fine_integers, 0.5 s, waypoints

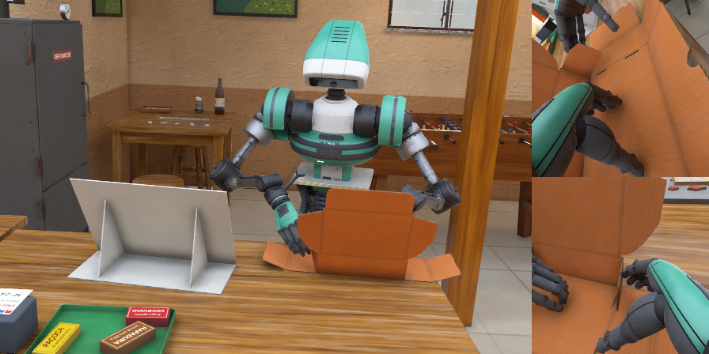R 526 20 848, -10 63 -77, 99 17 1, 94, tips 15 -7 125, 20 105 122, 4 100 125, -12 101 122, -28 99 105. L 475 190 795, 3 -1 -100, -41 91 -2, 91, tips 14 8 124, 21 -97 127, 4 -99 124, -12 -101 121, -27 -97 106. Base. Camera 2090 283 1461, -93 -24 -26, -26 96 4
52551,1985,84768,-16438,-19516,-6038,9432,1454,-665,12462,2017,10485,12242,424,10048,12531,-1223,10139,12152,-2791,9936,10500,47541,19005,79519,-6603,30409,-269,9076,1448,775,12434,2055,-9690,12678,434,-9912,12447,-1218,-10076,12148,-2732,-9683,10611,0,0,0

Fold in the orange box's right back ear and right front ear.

49998,-3888,83768,-17859,-20266,-5311,9301,1467,-672,12464,2193,10123,12529,426,10065,12530,-1230,10071,12150,-2819,10084,10468,47384,19064,78297,-6471,30580,-225,7483,1479,-804,12655,2060,-9669,12660,430,-9694,12547,-1222,-10059,12151,-2818,-10002,10410,25,35,1
